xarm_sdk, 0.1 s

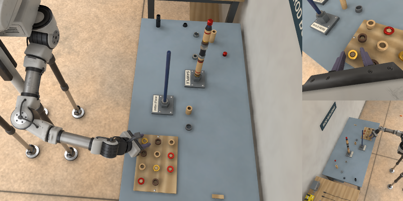R 673 -343 32, 59 44 -68, 60 -80 1, 45. Base. Camera 715 -832 1267, -1 49 -87, 100 2 0
arm.set_servo_cartesian([673.2, -342.6, 31.7, 178.9, -47.3, 37.9])
arm.set_gripper_position(346)
base.move(0.0, 0.0, 0.0)

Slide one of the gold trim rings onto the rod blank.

arm.set_servo_cartesian([673.2, -342.6, 32.1, 178.9, -47.2, 37.8])
arm.set_gripper_position(199)
base.move(-0.1, 0.0, 0.0)
